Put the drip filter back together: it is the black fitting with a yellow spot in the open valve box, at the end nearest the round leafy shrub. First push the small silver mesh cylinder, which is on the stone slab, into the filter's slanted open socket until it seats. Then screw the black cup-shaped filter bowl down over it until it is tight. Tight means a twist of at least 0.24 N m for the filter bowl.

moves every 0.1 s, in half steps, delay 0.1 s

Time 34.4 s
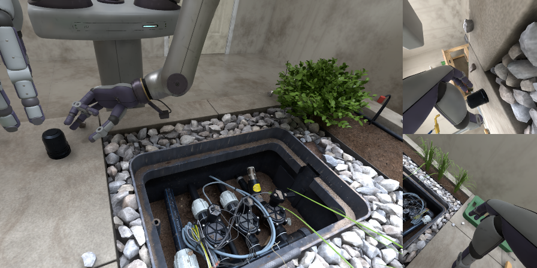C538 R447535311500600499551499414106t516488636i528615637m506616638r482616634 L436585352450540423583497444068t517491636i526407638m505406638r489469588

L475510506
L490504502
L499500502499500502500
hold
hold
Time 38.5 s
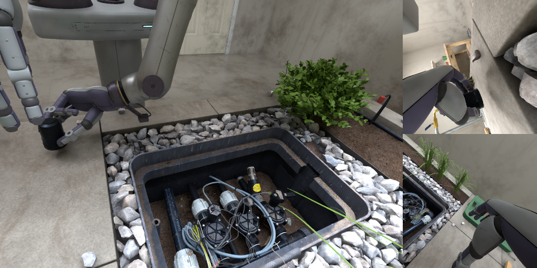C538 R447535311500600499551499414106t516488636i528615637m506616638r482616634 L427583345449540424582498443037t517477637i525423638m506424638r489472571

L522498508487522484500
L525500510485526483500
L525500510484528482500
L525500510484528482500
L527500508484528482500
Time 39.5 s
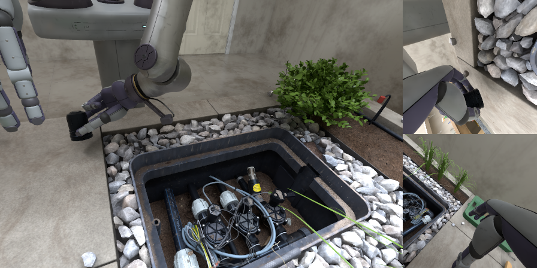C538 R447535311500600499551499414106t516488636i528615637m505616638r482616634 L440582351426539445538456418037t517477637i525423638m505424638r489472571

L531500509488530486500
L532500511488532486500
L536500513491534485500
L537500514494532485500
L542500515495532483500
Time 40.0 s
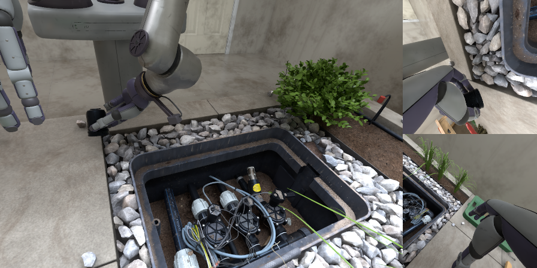C538 R447535311500600499551499414106t516488636i528615637m506616638r482616634 L449583356418545465505445417037t517477637i525423638m506424638r489472571

L546500516498532480500
L552500516501532480500
L553500517503530480500
L556500517506530479500
L557500515508530478500
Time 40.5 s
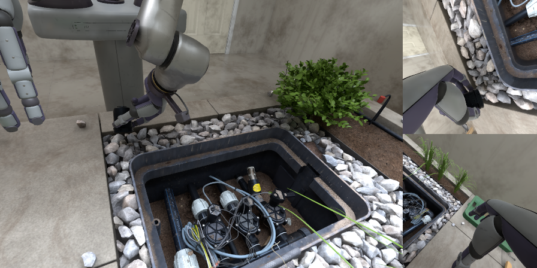C538 R447535311500600499551499414106t516488636i528615637m505616638r482616634 L464583361421560490470448420037t517477637i525423638m506424638r489472571

L558500513508530478500
L557498512506530479500
L558498511507532482500
L555500508507532482500
L553500507507534485500
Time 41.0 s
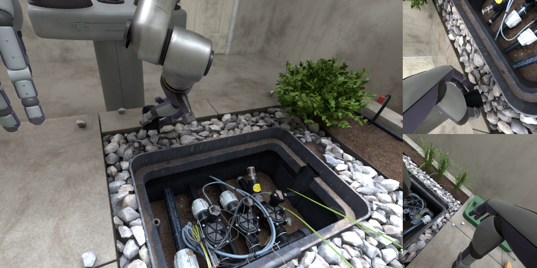C538 R447535311500600499551499414106t516488636i528615637m506616638r482616634 L481583365434573516440461430037t517477637i525423638m506424638r489472571

L552500506506534487500
L550500504507534488500
L549500503509536489500
L549500503509536492500
L549500503509534492500
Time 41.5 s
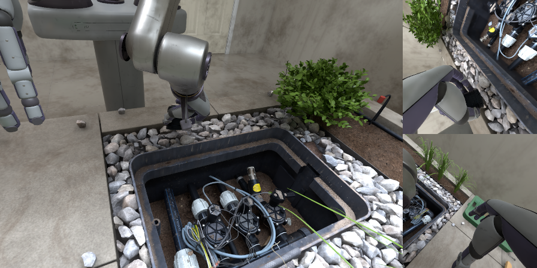C538 R447535311500600499551499414106t516488636i528615637m506616638r482616634 L494583367449577539418472450037t517477637i525423638m505424638r489472571

L550498502510534490500
L551498500512534492500
L552498498513534490500
L555500498514534488500
L557502497513532487500
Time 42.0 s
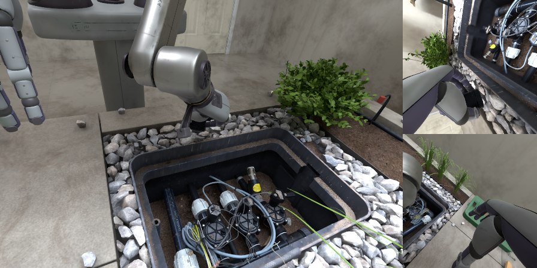C538 R447535311500600499551499414106t516488636i528615637m506616638r482616634 L509582368472575560404483477037t517477637i525423638m506424638r489472571

L561502495511532486500
L566504494511532483500
L572508491512532482500
L576518489509532482500
L577526487507532485500
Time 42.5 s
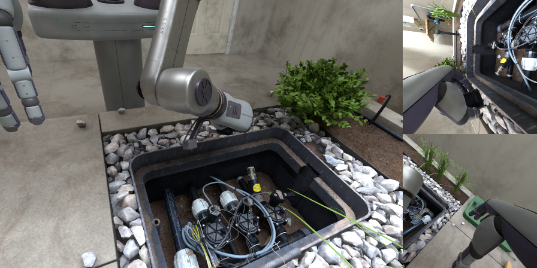C538 R447535311500600499551499414106t516488636i528615637m505616638r482616634 L531584366506568573400500508037t517477637i525423638m505424638r489472571

L576540489508534493500
L570552489509534502500
L562562493510534510500
L557570497509532517500
L556578501507528521500
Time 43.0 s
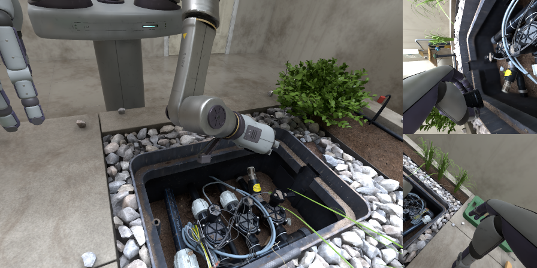C538 R447535311500600499551499414106t516488636i528615637m506616638r482616634 L550598364526562574408494538037t517477637i525423638m506424638r489472571

L553586507504524524500
L548584513498516522500
L545580518493508518500
L535568523495506516500
L523552526497504516500
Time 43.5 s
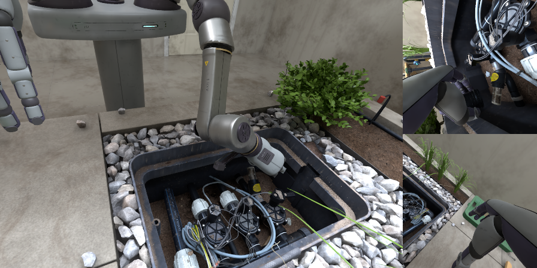C538 R447535311500600499551499414106t516488636i528615637m506616638r482616634 L563619368524566571416477550037t517477637i525423638m506424638r489472571

L514534521499504514500
L507520516501504511500
L504508508
Lt503459485m500519492r500500499
hold
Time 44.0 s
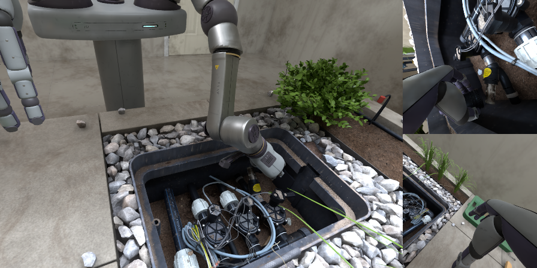C538 R447535311500600499551499414106t516488636i528615637m506616638r482616634 L565624372521568571420471552037t517477637i525423638m506424638r489472571

hold
L497502500
L496506502
L495508503
L495508503497500500500
L495508503
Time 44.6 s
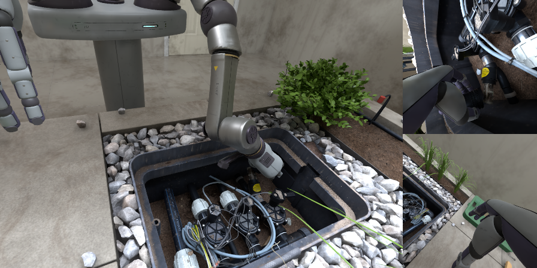C538 R447535311500600499551499414106t516488636i528615637m505616638r482616634 L563625372521568570420471552037t516477637i525423638m506424638r489472570

L495508503499498502500
L493510505498498503500
L495508503495494503500
L496508505493488505500
L496508505492484504500
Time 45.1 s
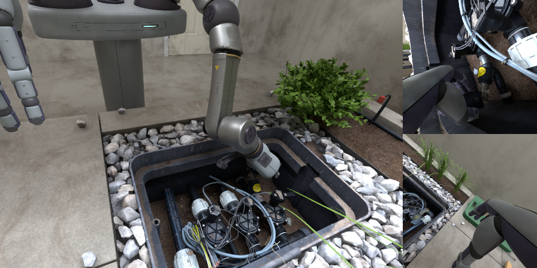C538 R447535311500600499551499414106t516488636i528615637m505616638r482616634 L562628373515571568418471549037t516477637i525423638m506424638r489472570

L499504504492484501500
L500502503491484498500
L500502503493486497500
L498502503493486497500
L498502503491486498500
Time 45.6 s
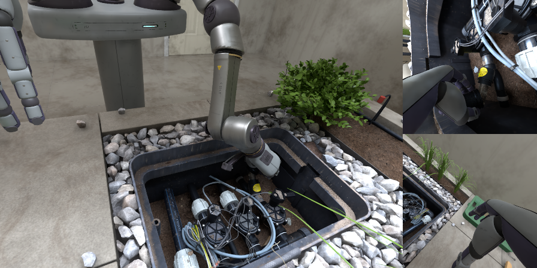C538 R447535311500600499551499414106t516488636i528615637m506616638r482616634 L561629374507576564411475539037t516477637i525423638m505424638r489472570

L500500503493488499500
L500500503494488498500
L499502502493488497500
L499502502493486497500
L499500502494486495500
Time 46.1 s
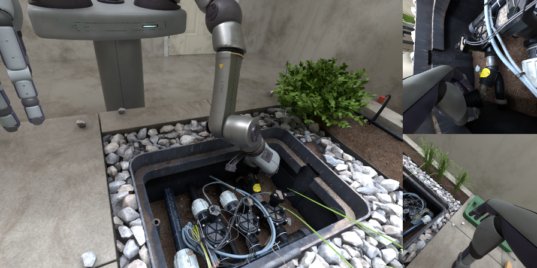C538 R447535311500600499551499414106t516488636i528615637m505616638r482616634 L561630375501581559406480529037t516477637i525423638m505424638r489472570

L496502502495486493500
L497502500494486495500
L498504499493486497500
hold
hold
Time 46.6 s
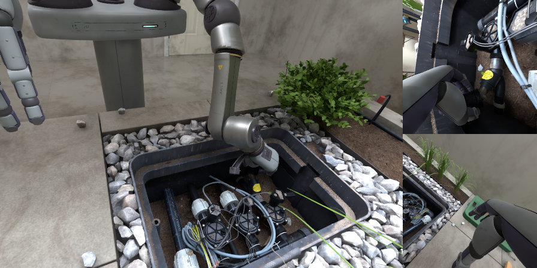C538 R447535311500600499551499414106t516488636i528615637m505616638r482616634 L560630375498584554403485519037t516477637i525423638m506424638r489472570

hold
L498500499500498500500
L498502499497494500500
L498504499494492501500
L500504500493492499500
L500504500493492499500
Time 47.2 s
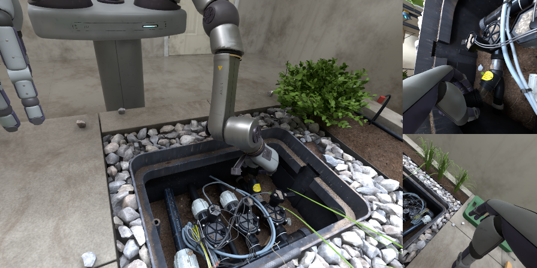C538 R447535311500600499551499414106t516488636i528615637m505616638r482616634 L560631374495586552402485515037t516477637i525423638m506424638r489472570

L500504500494492501500
L498506499494492501500
L498506499494490501500t507458485
L500500500500500500500
L500500500503506500500
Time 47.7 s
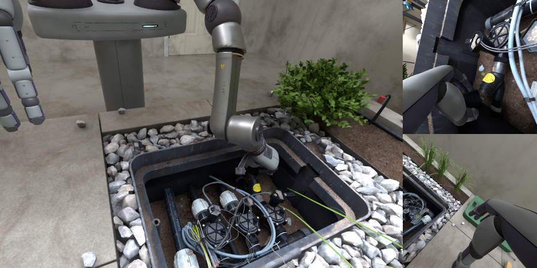C538 R447535311500600499551499414106t516488636i528615637m505616638r482616634 L560631374492588547401486508037t513477637i525424638m506423638r489472570

hold
hold
hold
hold
L500502497499498502500t509458484
L500504497
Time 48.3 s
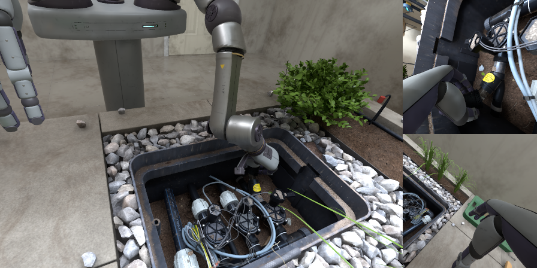C538 R447535311500600499551499414106t516488636i528615637m505616638r482616634 L560631374492587548402486510037t514477637i525424638m505424638r489472570

L498506496497498500500
L499508494497496500500
L498510493497496500500
L498510493t508458485m500520492
L498510493497500500500
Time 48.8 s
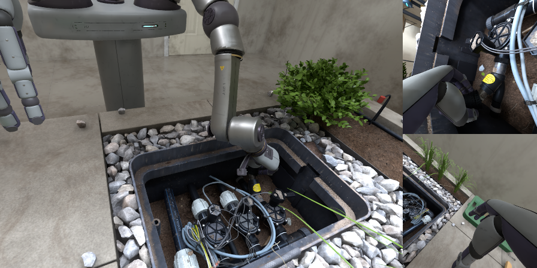C538 R447535311500600499551499414106t516488636i528615637m505616638r482616634 L560631374491588547401486507037t511478636i525425638m506424637r489472570

hold
hold
L495508493497500500500
L496510492
L495512491496500502500
L495512491494500501500
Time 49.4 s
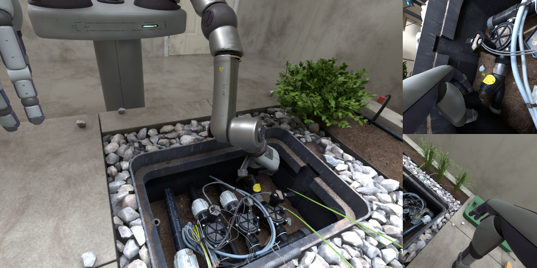C538 R447535311500600499551499414106t516488636i528615637m505616638r482616634 L560632373491588547401487506037t509479636i525426638m505425637r489472570

hold
hold
L493512492
L492514491496500502500
hold
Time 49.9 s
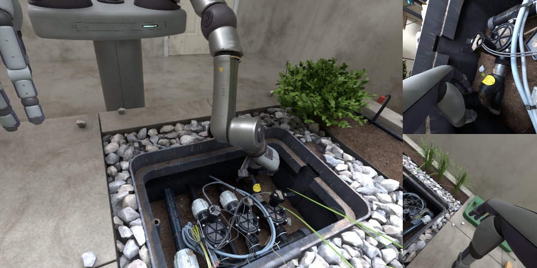C538 R447535311500600499551499414106t516488636i528615637m505616638r482616634 L560632373491589545401487505037t508478636i525426638m505425637r489472570

L492514491
L492514491496502502500
hold
hold
L494510495500506503500
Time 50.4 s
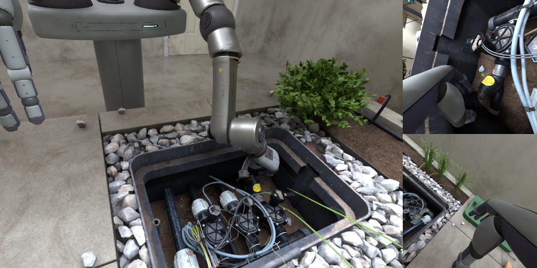C538 R447535311500600499551499414106t516488636i528615637m506616638r482616634 L560632373490589545401487504036t506478636i525426638m506424637r489472570

L494506498503510502500
L494502501504512501500
L496500502504510501500t509467491i499516495m500515494
Lt501489498i500506498m500505498
R500500500 Lt497501500i500501500m500500499
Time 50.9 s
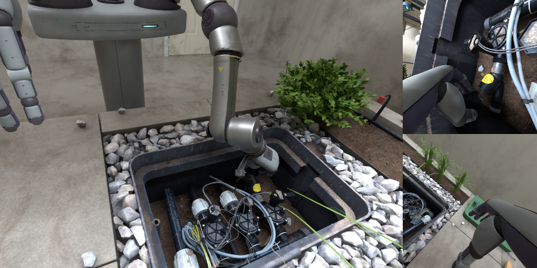C538 R447535311500600499551499414106t516488636i528615637m506616638r482616634 L560632373493587549402486510037t510478636i525424638m506424638r489472570

L498502499500502500500t497502500i500500499m500499500
Lt498502500i500499500m500499500
Lt499502500m500499500
Lt501503499i500496500m500496499r500500503
Lt505501500i500496500m500496499r500499510
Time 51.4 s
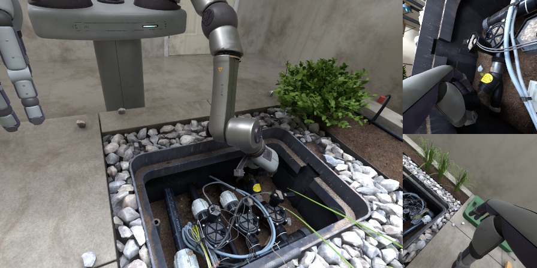C538 R447535311500600499551499414106t516488636i528615637m505616638r482616634 L560632373493587549402486511045t508482636i525421638m505420638r489472571

R500500500 L500500500t507498501m500497500r500499512
L500498503503504500500t506497501i500499500m500500501r500498511
L500494503506506499500t505497501i500504500m500502501r500498510
L500496503t503494500i499506500m500505500
Lt501498500m500506500
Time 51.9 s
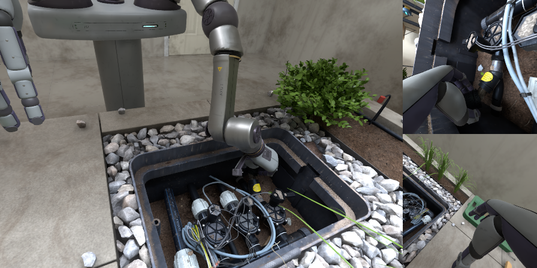C538 R447535311500600499551499414106t516488636i528615637m505616638r482616634 L560631374495586551402486513044t516480637i525420638m506419638r489470586

Lt501500500i500501500m500506500
Lt501492499i500505499m500503499r500500499
Lt502475494i499513497m500510496r500501496
Lt503461487i498520494m500517492r500502495
Lt504458485i498522493m500520491r500501495
Lt504458485i498523493m500521491r500501495
Lm500520492r500501495
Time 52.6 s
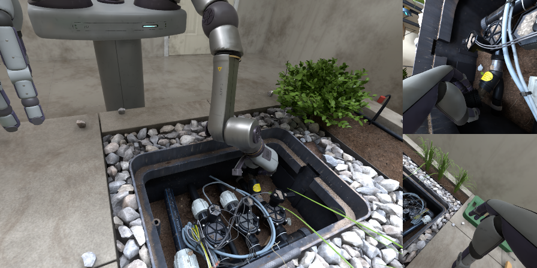C538 R447535311500600499551499414106t516488636i528615637m505616638r482616634 L560631374495586551402486514037t515477637i525423638m506423637r489471583

Lr500501495
Lt506458485r500501495
Lr500501495
L500498500500502500500r500501495
L500498500504506501500
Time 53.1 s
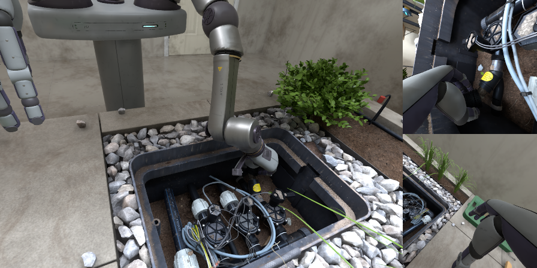C538 R447535311500600499551499414106t516488636i528615637m506616638r482616634 L560631374495586551402486514037t515477637i525423638m506423637r489473575

L502500501507510501500t505461486i498521494m500518493r500500496
L502498501509512502500t503468490i499517495m500514495
L502496501509514502500t502469491i499516496m500513495
L500498500507514503500r500499499
L502498501505514507500
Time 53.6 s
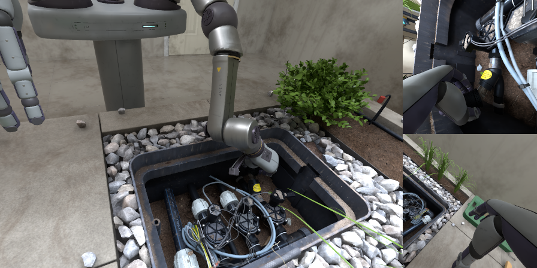C538 R447535311500600499551499414106t516488636i528615637m506616638r482616634 L560631374499582557404483523038t517477637i525422638m506423638r489473571

L502498501505514507500
L501498498506514505500
L501500498507514503500
L501500498507514503500
L500500497509512502500
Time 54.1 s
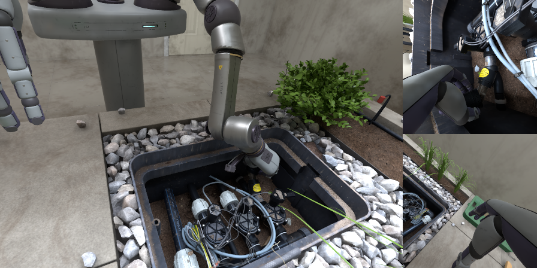C538 R447535311500600499551499414106t516488636i528615637m505616638r482616634 L561630374503579562409477534038t517477637i525422638m505423638r489472570

L500498497509512502500
L500498497507514503500
L502498497507514503500
L501498496507514501500
L501496496508516499500
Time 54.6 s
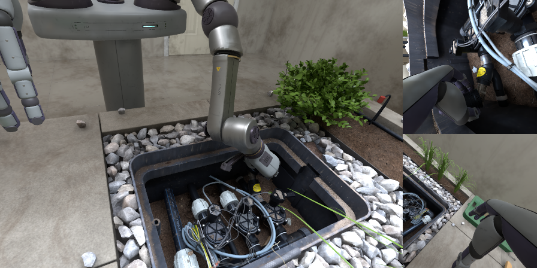C538 R447535311500600499551499414106t516488636i528615637m506616638r482616634 L561629374510574567414472543038t517477637i525422638m506423638r489472570

L501494496508516496500
L502492497508514496500
L504490495505510497500
L505492497
L505492497501500498500
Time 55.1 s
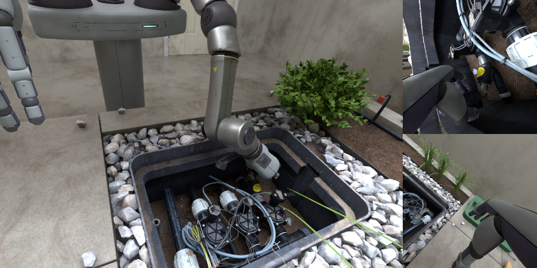C538 R447535311500600499551499414106t516488636i528615637m505616638r482616634 L562628373519569570419471551038t517477637i525422638m506423638r489472570

L505490497
L505490497503500500500
L508492496
L505494497
L501496498500502500500
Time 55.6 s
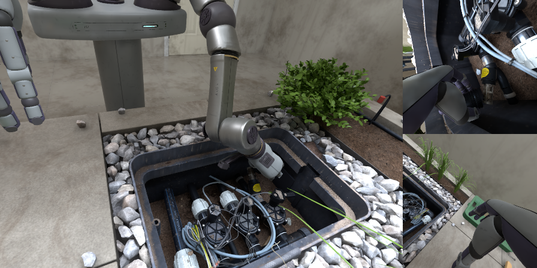C538 R447535311500600499551499414106t516488636i528615637m506616638r482616634 L564625372520568571419471551038t517477637i525422638m505423638r489472570

hold
hold
L499488492501500496500
L498476480502502488500t501470491
L492462475504506483500
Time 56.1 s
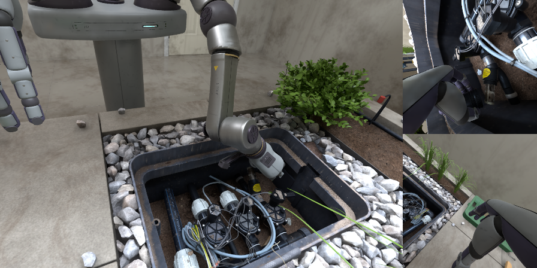C538 R447535311500600499551499414106t516488636i528615637m506616638r482616634 L564623370523567571419472552038t517477637i525422638m505423638r489472570

L484448475509508479500
L476432476516510477500t502468490i499518495m500514495
L465422483519512477500
L457414493522508479500
L449416506523502480500t502464488i498520494m500516493
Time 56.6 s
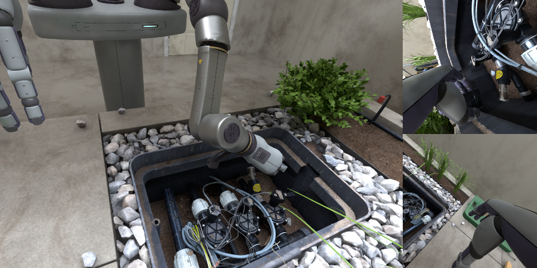C538 R447535311500600499551499414106t516488636i528615637m505616638r482616634 L560607365540554574419482556038t516477637i525422638m505423638r489472570

L439422515522492485500t503460486i498522494m500518493
L433430523519482489500t503459485i498523493m500519492
L425444530515472494500t504459485
L417460533510464498500
L415474532506462502500
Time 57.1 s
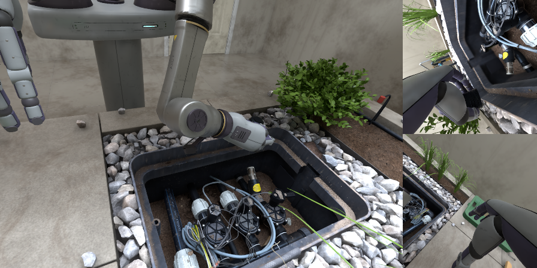C538 R447535311500600499551499414106t516488636i528615637m505616638r482616634 L540586371535535587411483542037t516477637i525423638m505423638r489472570

L415484529502462504500
L418490526498460506500
L420496523495462506500
L421500522491462505500
L425502517489462504500
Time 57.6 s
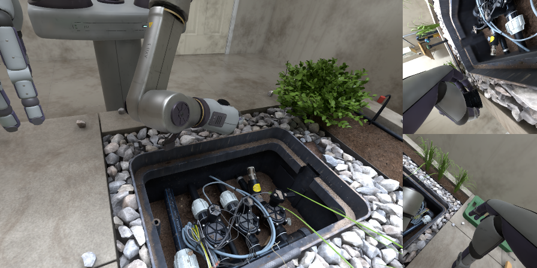C538 R447535311500600499551499414106t516488636i528615637m505616638r482616634 L517582378502537593402480510037t516477637i525423638m505423638r489472570

L430502513490462502500
L432502512489464501500
L436502510487464500500
L437502508488462498500
L438502507490462497500
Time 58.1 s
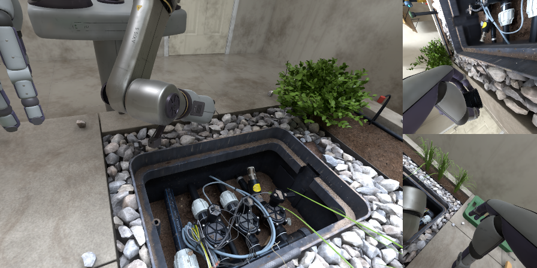C538 R447535311500600499551499414106t516488636i528615637m506616638r482616634 L497582381472547584404479480037t516477637i525423638m506423638r489472570

L439500505491464498500
L441500504491464498500
L441500504491462498500
L441498504494462501500
L440496501496462502500
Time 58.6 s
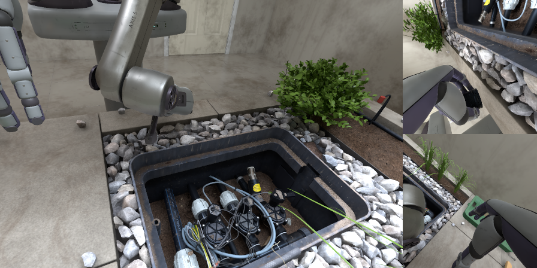C538 R447535311500600499551499414106t516488636i528615637m505616638r482616634 L480583382448554566416479451037t516477637i525423638m505423638r489472570

L436496500498462503500
L434496496496464505500
L434496496497464507500
L434496493497464510500
L433494490497466513500
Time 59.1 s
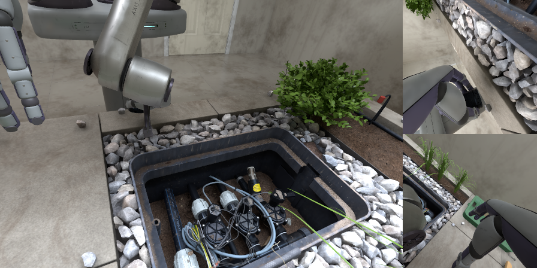C538 R447535311500600499551499414106t516488636i528615637m506616638r482616634 L461582381427553543438474426037t516477637i525423638m505423638r489472570

L433494487497466516500
L440496485499464514500
L443496482498464512500
L447494480500464510500
L451494481502464510500
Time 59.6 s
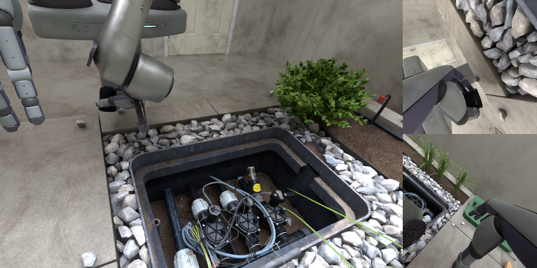C538 R447535311500600499551499414106t516488636i528615637m506616638r482616634 L443580376412544515468468411037t516477637i525423638m505423638r489472570

L459496480507464508500
L461498479508464506500
L463498478508464506500
L468498479509464505500
L473500479509466505500
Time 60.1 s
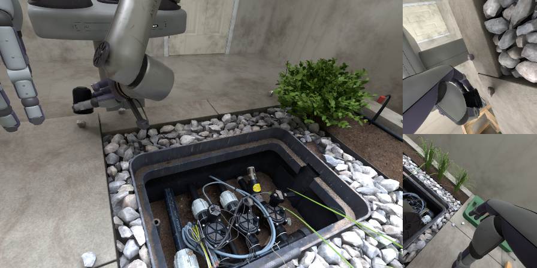C538 R447535311500600499551499414106t516488636i528615637m506616638r482616634 L432579370409539490499472404037t516477637i525423638m505423638r489472570

L475502477511466506500t505459485
L478504477513466506500
L482504475512466504500t505462487i498521494m500517494
L484506475511466506500t505459485i498523493m500519493
L486508473511466506500
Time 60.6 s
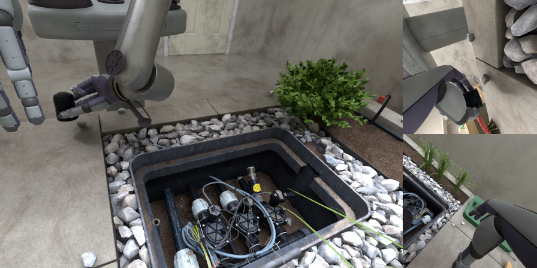C538 R447535311500600499551499414106t516488636i528615637m506616638r482616634 L425579361415538462534484407037t516477637i525422638m506423638r489472570

L488510473511464506500
L491512473508466506500
L496514473508466506500
L497516472508466506500t503465488i498520494m500515494
L501518473506466505500t503466489i499519494
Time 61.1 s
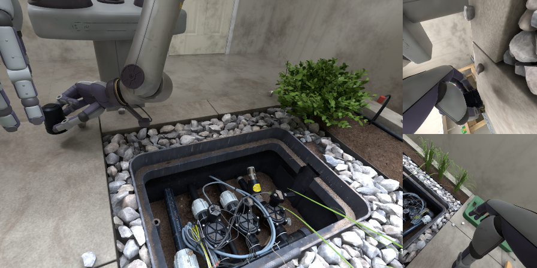C538 R447535311500600499551499414106t516488636i528615637m505616638r482616634 L423583352430538440563494423037t517477637i525423638m505423638r489472570

L503520474506468502500t503462487i498521494m500517493
L506518477506470502500t504458485i498523493m500519493
L505516481503476502500
L506514487502482501500t504461486i498522493m500517493
L503510490503486500500t502469491i499518495m500513495
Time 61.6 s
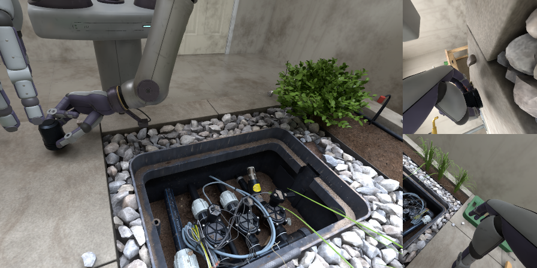C538 R447535311500600499551499414106t516488636i528615637m505616638r482616634 L425588346447540425582500442037t517477637i525422638m506423638r489472570

Lt502470491i499517495
L501500498500498500500
hold
L500500500
hold
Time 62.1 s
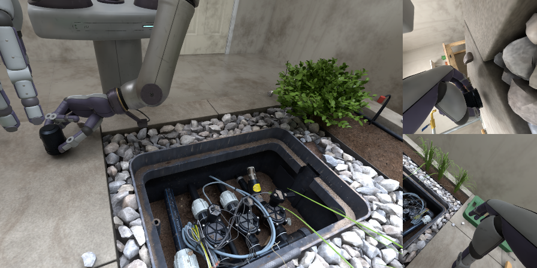C538 R447535311500600499551499414106t516488636i528615637m506616638r482616634 L425589344451540423584500446038t517477637i525422638m506423638r489472570

L500504500
L500508500
L500512500
L500510500
L499508502
L499506502
